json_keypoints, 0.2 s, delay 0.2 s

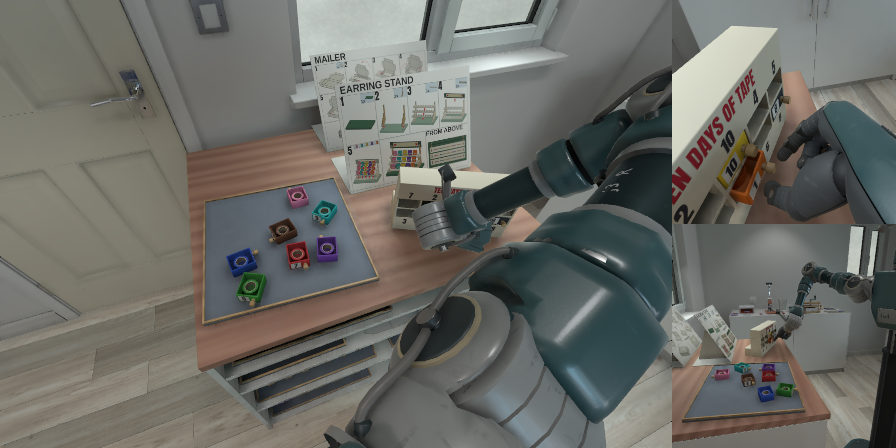R 178 -616 891, 35 -54 -77, -84 -55 0, 12, tips 15 27 124, 15 65 125, 6 44 74, -10 40 66, -21 39 60. Base. Head -50 48. Camera 101 -66 1421, 43 -51 -74, -77 -64 0
{"arm": {"points": [135.4, -551.4, 983.4, 191.2, -607.0, 891.4, 164.2, -624.6, 891.3], "thumb": [15.2, 27.3, 124.0], "index": [15.5, 65.3, 125.2], "middle": [6.1, 43.7, 74.2], "ring": [-9.9, 40.5, 65.7], "little": [-21.4, 39.0, 59.6]}, "base": [0.0, 0.0, 0.000], "head": [-0.872, 0.833]}

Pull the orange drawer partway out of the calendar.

{"arm": {"points": [140.4, -559.0, 979.4, 193.4, -616.3, 887.4, 171.9, -630.4, 887.3], "thumb": [15.2, 31.3, 124.0], "index": [15.5, 61.2, 125.2], "middle": [6.3, 43.6, 74.7], "ring": [-9.9, 40.5, 65.8], "little": [-21.4, 39.2, 59.5]}, "base": [-0.1, 0.1, 0.000]}
